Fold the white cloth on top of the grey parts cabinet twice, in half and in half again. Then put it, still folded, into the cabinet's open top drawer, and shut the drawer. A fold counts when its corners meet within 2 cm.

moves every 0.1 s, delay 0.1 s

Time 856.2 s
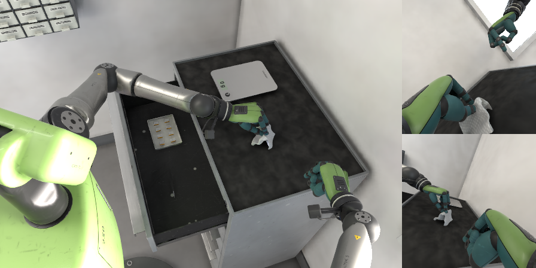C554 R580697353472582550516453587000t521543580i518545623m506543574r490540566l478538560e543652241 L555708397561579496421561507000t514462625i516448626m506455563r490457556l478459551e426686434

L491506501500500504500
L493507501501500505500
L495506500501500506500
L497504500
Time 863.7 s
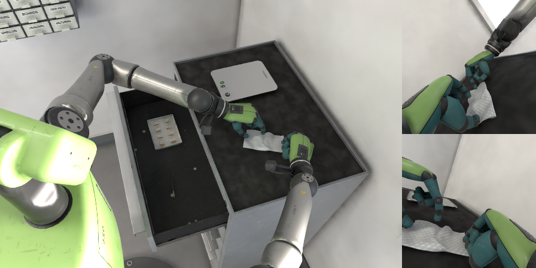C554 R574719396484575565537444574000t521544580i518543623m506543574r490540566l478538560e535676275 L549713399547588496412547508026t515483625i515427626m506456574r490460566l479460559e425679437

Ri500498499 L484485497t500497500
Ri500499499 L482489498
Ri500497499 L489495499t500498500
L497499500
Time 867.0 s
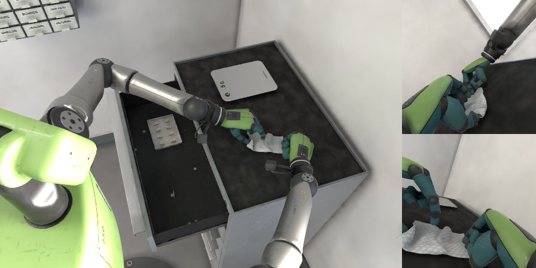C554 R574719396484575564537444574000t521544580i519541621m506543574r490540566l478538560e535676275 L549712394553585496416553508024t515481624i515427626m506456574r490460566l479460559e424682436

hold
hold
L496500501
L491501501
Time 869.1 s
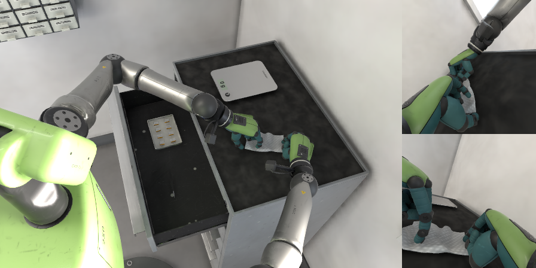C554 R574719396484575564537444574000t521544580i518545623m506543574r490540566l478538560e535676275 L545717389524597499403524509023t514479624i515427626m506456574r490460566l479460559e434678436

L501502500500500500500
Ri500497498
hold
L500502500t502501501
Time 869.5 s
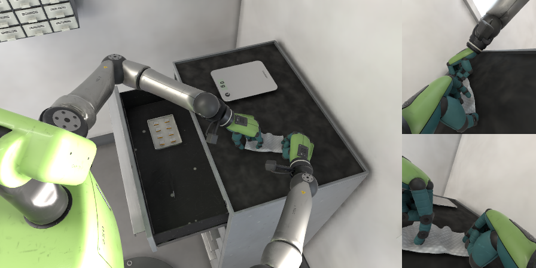C554 R574719396484575565537444574000t521544580i518543622m506543574r490540566l478538560e535676275 L545717389522597499403522509023t514479624i515427626m506456574r490460566l479460559e435678436

L501503500
Ri500497499 L502504501t502501500
Ri501496498 L503505501
Ri501495498 L504505501t502500500
Ri501495498 L505503501
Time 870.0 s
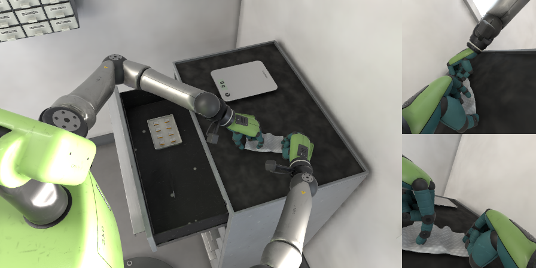C554 R574719396484575565537444574000t521544580i518542622m506543574r490540566l478538560e535676275 L545717389522597499403522509025t515482624i515427626m506456574r490460566l479460559e435678436

L505502500t502497500
Ri501496498 L505499500t501497500
L504497500
L504495500t499499500
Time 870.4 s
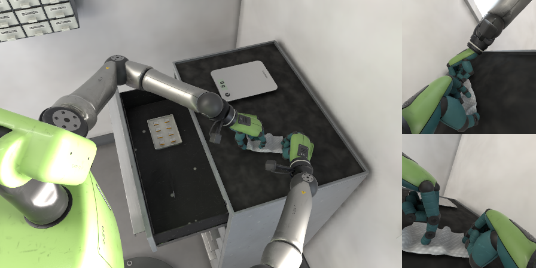C554 R574719396484575565537444574000t521544580i519540621m506543574r490540566l478538560e535676275 L547717389522598499403522509023t516479625i515427626m506456574r490460566l479460559e437679435

L504494500t499500500
Ri499497499 L504495500
Ri500495498
Ri500498499
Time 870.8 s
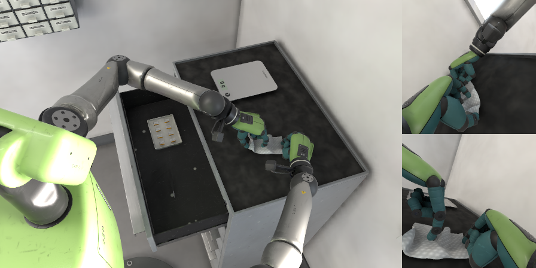C554 R574719396484575565537444574000t521544580i519540621m506543574r490540566l478538560e535676275 L549715389523597499403523509022t516479625i515427626m506456574r490460566l479460559e438678435

Ri501497498
Ri500498498
Ri499499499 L498501501500500501500
Ri500497499 L494501502501500503500
L493502503501500505500
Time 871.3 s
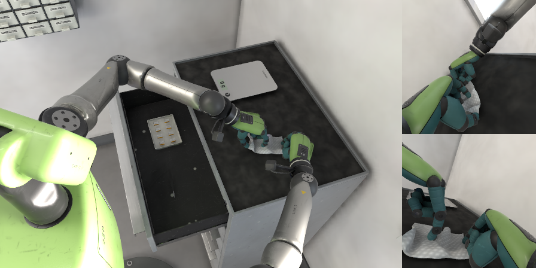C554 R574719396484575565537444574000t521544580i519540621m506543574r490540566l478538560e535676275 L548715389522597499403522509022t516479625i515427626m506456574r490460566l479460559e438678435

L493503505501500508500
L495505506501500509500e506493501
L499507505500500509500
L501508503500500508500
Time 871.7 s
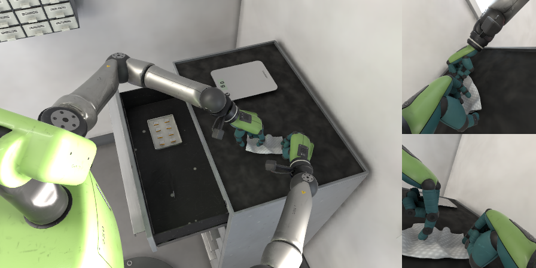C554 R574719396484575565537444574000t521544580i519539621m506543574r490540566l478538560e535676275 L545716391512599500401512509022t516479625i515427626m506456574r490460566l479460559e439676436

Ri500498499 L501507501501500506500
Ri500499499 L500505500501500504500
hold
Ri499501500
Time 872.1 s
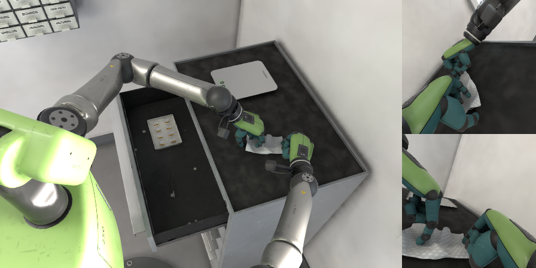C554 R574719396484575564537444574000t521544580i519539621m506543574r490540566l478538560e535676275 L545719392503600501400503509022t515479624i515427626m506456574r490460566l479460559e443676435

Ri498502501 Lt499501500
hold
L501503500t500495500i500506500
Ri498501500 L502503500t500489500i500512500
Ri498501500 L504503500t500495499i500505499
L504503500t500490498i501510498m500500498r500500498l500500498
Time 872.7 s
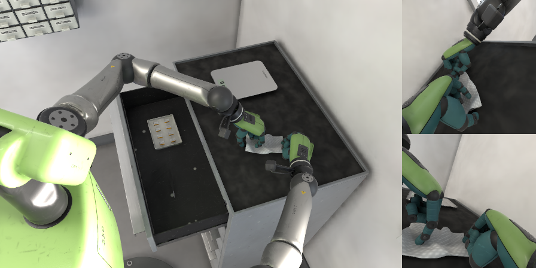C554 R574719395484575564537444574000t521544580i518542622m506543574r490540566l478538560e535676275 L545719392503600501400502509016t515475625i515431626m506456574r490460566l479460559e443676435

L504503500t501486496i502514496m500500497r500500497
Ri499499500 L504502500t501485496i502513496m500500497r500500497l501500497
L503502500t501491498m500500497r500500497
Ri499500500 Lm500500497r500500497l501499498
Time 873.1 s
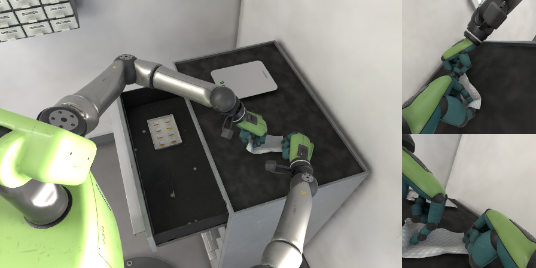C554 R574719396484575564537444574000t521544580i518543622m506543574r490540566l478538560e535676275 L547719392502600501400502509000t516461621i517446622m506456571r490460563l479460557e445676434

Ri498500499 Lt500496499i500504499m500500497r500500497l500500498
Ri499499499 Lt500495499i500505499m500500497r500500497l500500498
Li501505499m500500497l500500498
Ri498500499 Li501505499m500500497r500499497l500499498
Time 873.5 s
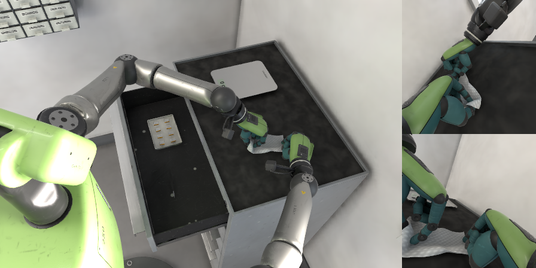C554 R574719395484575564537444574000t521543581i518543623m506543574r490540566l478538560e535676275 L547719392502600501400502509000t516461622i517446623m506456568r490460560l479460554e445677434

Ri498501500 Lt500497499i500503499m500500497l500499498
Ri498502500 Lt500499500i500501500
L500501500t500496499i500503499m500499498r500499499l500499499
Ri497502500 Li501504499
Ri497503500 Lt501495499r500499499
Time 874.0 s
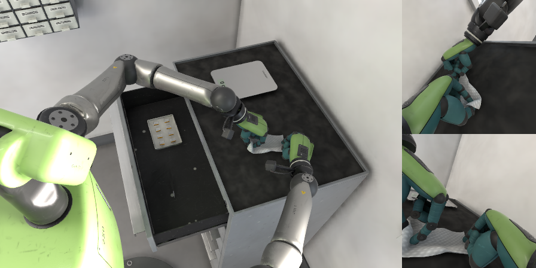C554 R574719395484575564537444574000t521543581i518544623m506543574r490540566l478538560e535676275 L547719392502600501400502509000t515461622i517446623m506455563r490458557l478458551e445677434

Ri497504501 L500500501i501505499r499499499
Ri497504501 L500498501500500501500t500494498
Ri496505501 L501495500500500502500i500506498r500499499
Ri496505501 L504491499500500503500t500493498
Ri496505501 L507488500500499505500i501506498
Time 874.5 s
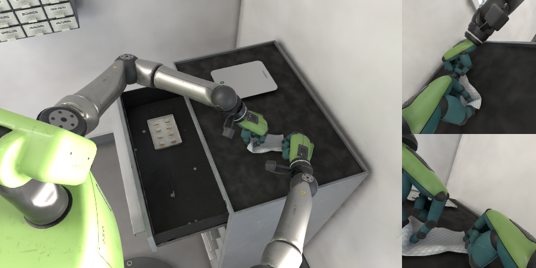C554 R574719396484575564537444574000t521543580i517546624m506543574r490540566l478538560e535676275 L547718392501600501400501509000t516461623i517446624m506455563r490458556l478458551e446676434

Ri496506501 L510488501501498507500
Ri496506501 L512489500501498508500
L514491500501498509500i501507498
Ri496504501 L517493501501497511500
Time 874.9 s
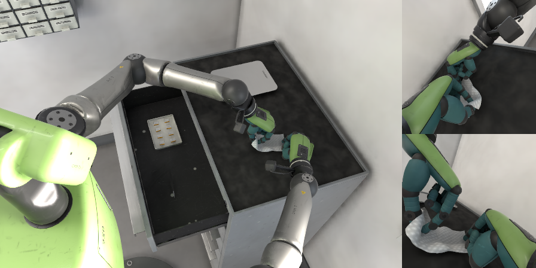C554 R574719396484575564537444574000t521544580i517548625m506543574r490540566l478538560e535676275 L551713392491600502401491507000t515460623i517446624m506455563r490457556l478458551e454674432

L514495500501498509500t501493498
L506497500t501492497
Ri497500499 Li501507497
Ri498498499
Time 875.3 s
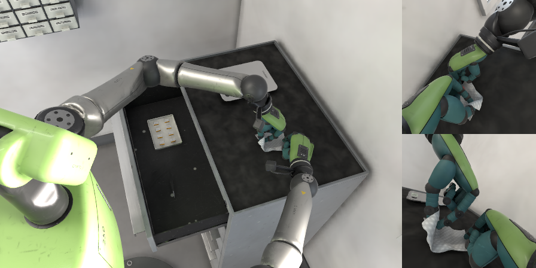C554 R574719395484575564537444574000t521544580i516553626m506543574r490540566l478538560e535676275 L556711392479598502402479504000t515461623i517447624m506455563r490457556l478458551e464672427

Ri498497499
Ri498497499
Ri498496499
hold
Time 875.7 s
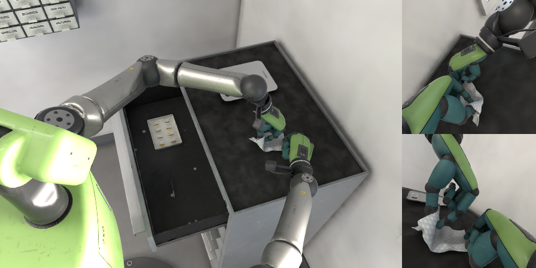C554 R574719396484575564537444574000t521544580i517551626m506543574r490540566l478538560e535676275 L556711392480598502402480504000t515461623i517447624m506455563r490457556l478458551e463672428

Ri499496498
hold
hold
hold
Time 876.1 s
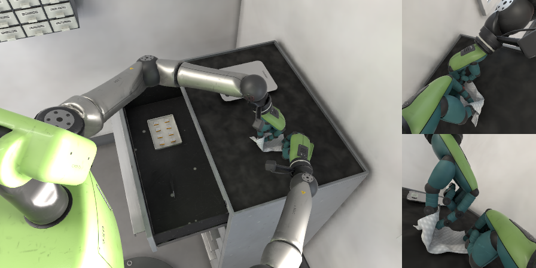C554 R574719396484575564537444574000t521544580i517546624m506543574r490540566l478538560e535676275 L556711392480598502402480504000t515461623i517447624m506455563r490457556l478458551e463672428

Ri498499500
L501499500500499501500
Ri498501500 L504497499
L507495499500498502500
L508495499500498503500
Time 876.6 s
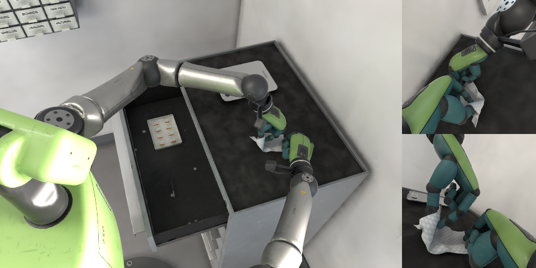C554 R574719396484575564537444574000t521544580i517547624m506543574r490540566l478538560e535676275 L556711392479598502402479503000t515461623i517447624m506455563r490457556l478458551e464672427

Ri498500500 L508496499500498502500
hold
hold
L500500501
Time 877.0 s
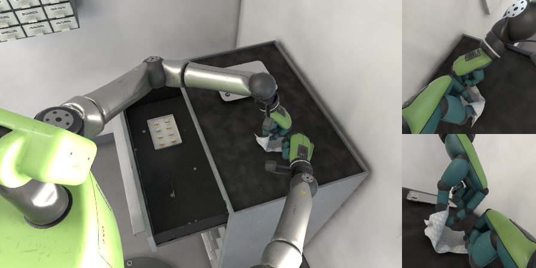C554 R574719396484575564537444574000t521544580i517548625m506543574r490540566l478538560e535676275 L559709392476597501403476501000t515461623i517447624m506455563r490457556l478458551e468670425

hold
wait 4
R501497500
R502493497
R507489486 L501500500500500501500
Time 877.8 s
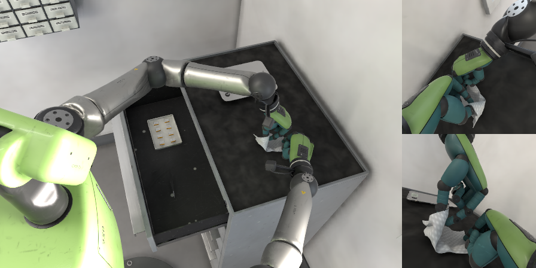C554 R574719396484575564537444574000t521544580i517548625m506543574r490540566l478538560e535676275 L559709392476597502403476501000t515461623i517447624m506455563r490457556l478458551e468670425

R511487476i499500500 L503501500500500503500
R513489470i500499500 L507502499500499505500
R512491471i500499500 L509503500500499506500
R508494477i500501500 L511505500500499507500
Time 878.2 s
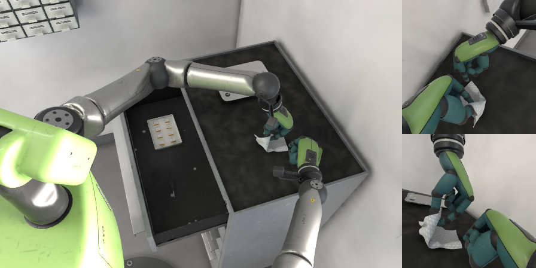C554 R579714386484575564537444574000t521544580i517548624m506543574r490540566l478538560e539672266 L560709392472596501404472500000t515461623i517447624m506455563r490457556l478458551e471670423

R504496485i500501500 L512506500500499508500
R502498493 L512506500500499509500
Ri500502501 L511506500500500509500
Ri500502501 L509506500500500507500
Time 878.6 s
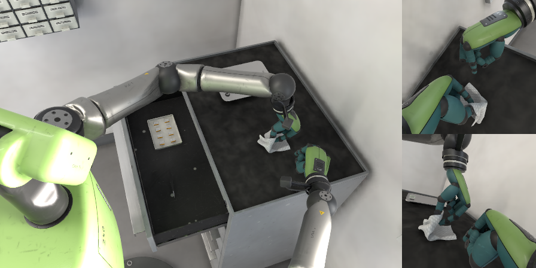C554 R581712379484575564537444574000t521544580i518546624m506543574r490540566l478538560e541670259 L565712392461592500408461499000t515461623i517447624m506455563r490457556l478458551e480669417

L507505500501500505500
hold
hold
L500500500
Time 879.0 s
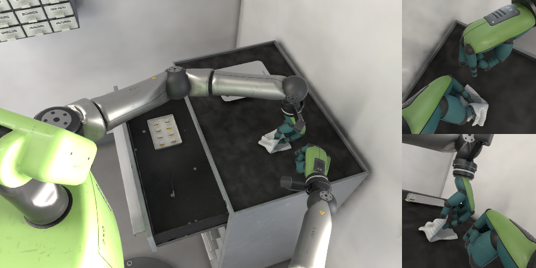C554 R581712379484575564537444574000t521544580i518548625m506543574r490540566l478538560e541670259 L567714392453588501412453499000t515461623i517447624m506455563r490457556l478458551e485668411

hold
hold
L497497500500498496500
L493494501500496492500e483500518
L490493501500495489500
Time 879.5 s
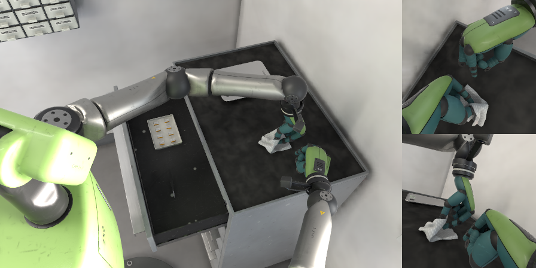C554 R581712379484575564537444574000t521544580i518548625m506543574r490540566l478538560e541670259 L567713392455590501411455498000t515461623i517447624m506455563r490457556l478458551e484668412

L490493500500494488500
L492495500500495491500
L494497501500497494500
hold
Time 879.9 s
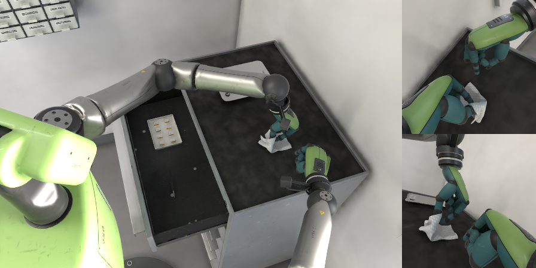C554 R581712379484575564537444574000t521544580i518548625m506543574r490540566l478538560e541670259 L564710392470595498405470490000t515461623i517447624m506455563r490457556l478458551e475669421

L499499500
hold
hold
hold
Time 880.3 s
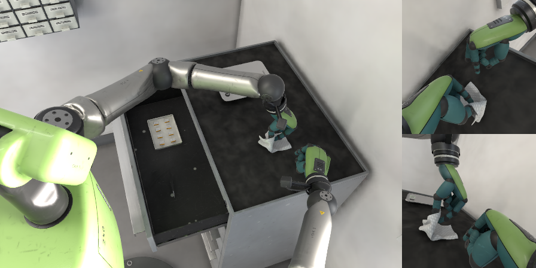C554 R581712379484575564537444574000t521544580i518548625m506543574r490540566l478538560e541670259 L563710392473596498404473489000t515461623i517447624m506455563r490457556l478458551e473669422

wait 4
R498501509
R497503520
R496508526
R496511525
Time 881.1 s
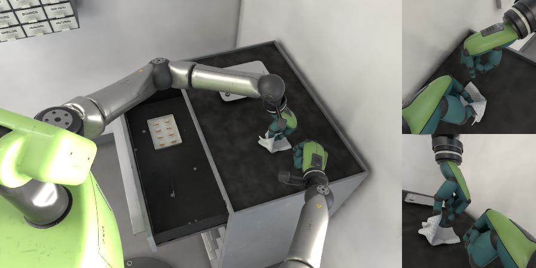C554 R580713385484575564537444574000t521544580i518548625m506543574r490540566l478538560e540671264 L563710393473596498404473489000t515461623i517447624m506455563r490457556l478458551e473669422

R497513517
R498513508
R500510501
R501507500
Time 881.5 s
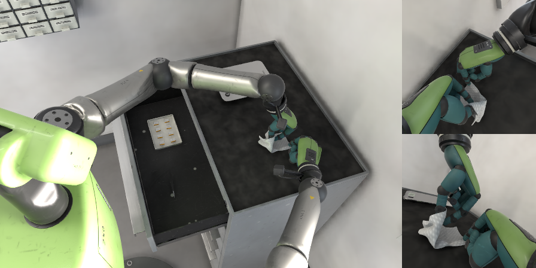C554 R579718391484575564537444574000t521544580i518548625m506543574r490540566l478538560e536675273 L563710392473596498404473489000t515461623i517447624m506455563r490457556l478458551e473669422

hold
hold
Ri499500500
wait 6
L503499501500497501500
L506498502500494502500
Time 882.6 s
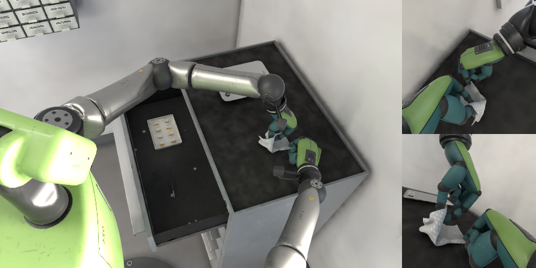C554 R579719391484575565537444574000t521544580i517548625m506543574r490540566l478538560e536676274 L563710392473596498404473489000t515461623i517447624m506455563r490457556l478458551e473669422

L509499503500492504500
L511502504499491506500
Ri500499500 L512505505498492508500
L511507504498493508500
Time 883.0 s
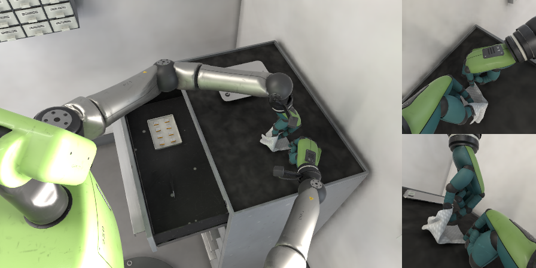C554 R579719391484575564537444574000t521544580i517548625m506543574r490540566l478538560e536676274 L566710394467594493408467479000t515461623i517447624m506455563r490457556l478458551e478668418

L510508503498494508500
L508508503498496508500
L505505502499498505500
L502501501
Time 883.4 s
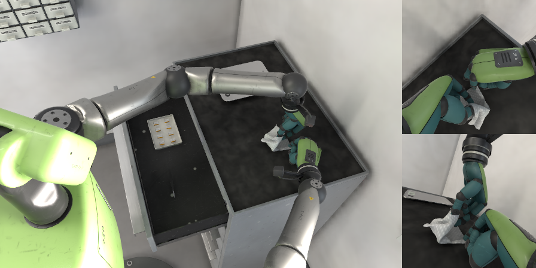C554 R579719391484575565537444574000t521544580i517548625m506543574r490540566l478538560e536676274 L570713395456589487415454472000t515461623i517447624m506455563r490457556l478458551e486667411

hold
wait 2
Ri500498499
hold
hold
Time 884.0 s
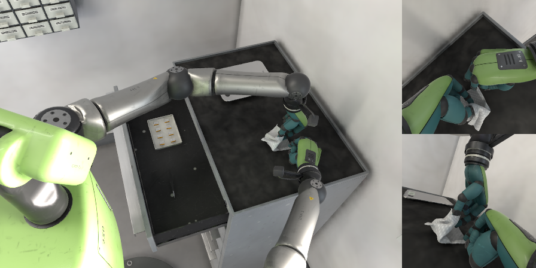C554 R579719391484575565537444574000t521544580i517548625m506543574r490540566l478538560e536676274 L571713396455588486416453472000t515461623i517447624m506455563r490457556l478458551e487666410

Ri500497499
Ri500498500
Ri500497499
Ri500498499 L503502501499500502500
L506505502498500505500
L508507502498500506500
